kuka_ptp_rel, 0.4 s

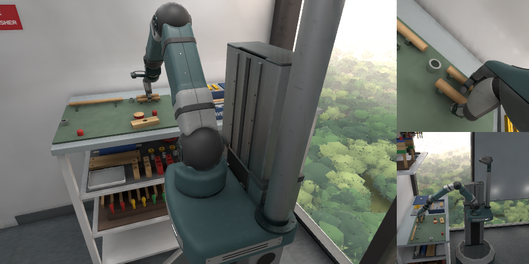R joints 87 32 91 20 4, 111 -641 32, 4 0 -100, 0 -100 0, 14, tips 15 26 124, 15 67 125, 6 44 74. Torso joints 472. Base. Camera 221 479 460, -27 -83 -49, -95 31 1

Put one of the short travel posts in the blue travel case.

PTP_REL {A1 0.02, A2 0.08, A3 -0.10, A4 0.04, A5 -0.01}
GRIP(9.0)
SET_thumb({thumb_x -0.1, thumb_y 4.9, thumb_z -0.1})
SET_index({index_x -0.4, index_y -3.0, index_z -0.1})
